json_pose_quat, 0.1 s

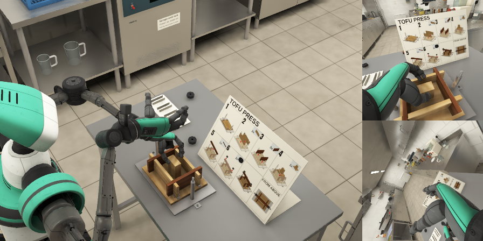R 444 -255 546, 74 67 -4, 64 -72 -26, 96, tips 15 -12 123, 21 106 124, 4 106 125, -13 107 122, -28 104 102. L 540 -147 129, 4 -51 -86, -100 -3 -3, 41, tips 15 -19 124, 24 -75 126, 7 -75 125, -10 -40 59, -22 -41 54. Base. Camera -52 -1056 1409, 40 59 -70, 83 -56 1
{"right": {"position": [0.444, -0.255, 0.546], "rotation": [0.332, -0.702, -0.168, -0.607], "gripper": 0.096, "thumb": [0.015, -0.012, 0.123], "index": [0.021, 0.106, 0.124], "middle": [0.004, 0.106, 0.125], "ring": [-0.013, 0.107, 0.122], "little": [-0.028, 0.104, 0.102]}, "left": {"position": [0.540, -0.147, 0.129], "rotation": [0.173, 0.688, -0.675, 0.201], "gripper": 0.041, "thumb": [0.015, -0.019, 0.124], "index": [0.024, -0.075, 0.126], "middle": [0.007, -0.075, 0.125], "ring": [-0.010, -0.040, 0.059], "little": [-0.022, -0.041, 0.054]}, "base": [0.000, 0.000, 0.000]}

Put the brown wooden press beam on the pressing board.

{"left": {"position": [0.540, -0.147, 0.154], "rotation": [0.130, 0.695, -0.669, 0.227], "gripper": 0.043, "thumb": [0.015, -0.018, 0.124], "index": [0.024, -0.076, 0.125], "middle": [0.007, -0.077, 0.125], "ring": [-0.010, -0.040, 0.062], "little": [-0.021, -0.039, 0.059]}}
